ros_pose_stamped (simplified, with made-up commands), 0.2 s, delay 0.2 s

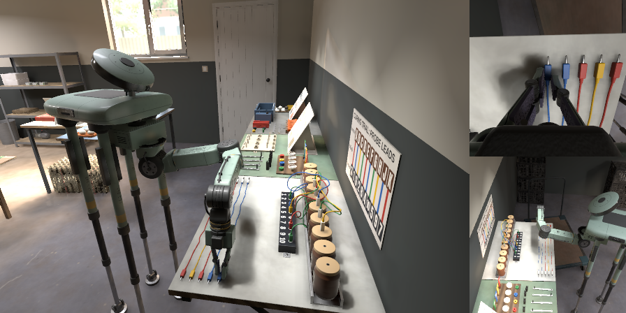R 739 -242 846, 5 -15 -99, -95 -32 0, 11. Base. Camera 1137 -780 1501, -49 79 -38, 86 51 -3
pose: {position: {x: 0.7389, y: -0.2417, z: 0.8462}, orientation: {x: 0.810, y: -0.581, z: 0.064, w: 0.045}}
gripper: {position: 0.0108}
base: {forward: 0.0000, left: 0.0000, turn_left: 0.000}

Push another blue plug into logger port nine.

pose: {position: {x: 0.7484, y: -0.2320, z: 0.9025}, orientation: {x: 0.724, y: -0.687, z: 0.046, w: 0.041}}
gripper: {position: 0.0000}
